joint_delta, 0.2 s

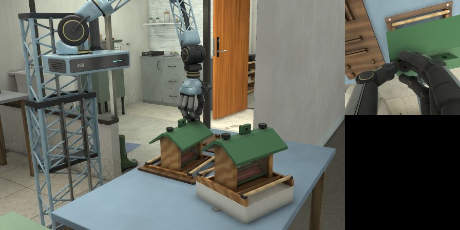R joints -57 50 -31 120 60 26 78, 526 281 200, 0 -1 -100, -14 -99 1, 21, tips 0 -17 175, 30 2 172, 0 27 179, -30 2 172. Torso joints 738. Base. Camera 1483 -932 609, -65 72 -25, 75 66 -3

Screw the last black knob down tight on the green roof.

R491506486499524512575485t500526486i500499500m500469489r500499500 B500500500
